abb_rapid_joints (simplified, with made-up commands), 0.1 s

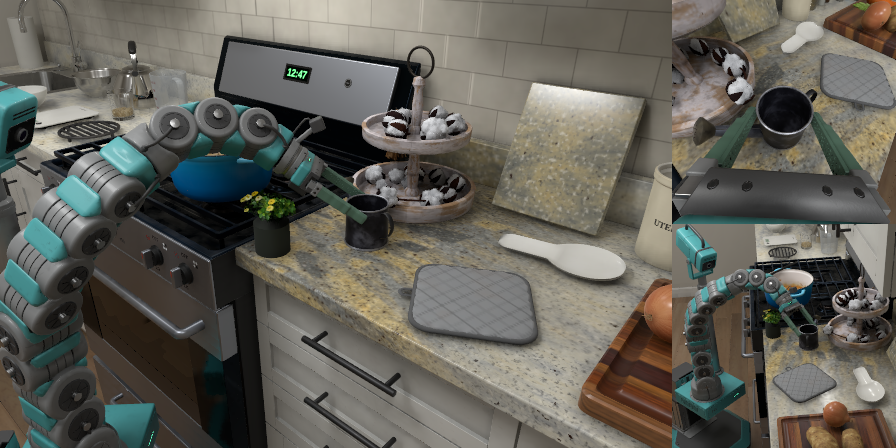R joints -55 0 12 16 -67 25 -133, 616 137 987, 81 -10 -58, -12 -99 0, 80. Torso joints 205. Camera 527 -762 1405, 4 89 -45, 100 -5 0
MoveAbsJ [-55.4,-0.1,11.9,16.0,-67.1,25.5,-132.9], v10, fine, tool0;
g_MoveTo 80.0;
Set_torso [205.4];

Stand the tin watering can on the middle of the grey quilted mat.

MoveAbsJ [-54.7,0.0,12.2,16.1,-67.4,25.1,-132.9], v80, fine, tool0;
